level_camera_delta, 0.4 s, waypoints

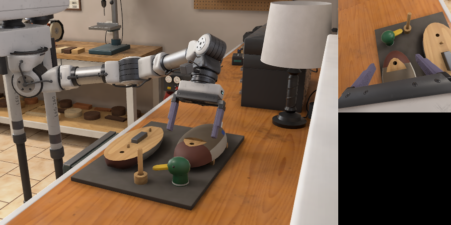R 55 381 958, -24 83 -50, -90 0 43, 110. Base. Camera 1508, 0 33 94, 100 1 0

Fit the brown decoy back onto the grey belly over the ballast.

R506562501501499499500 B500500500
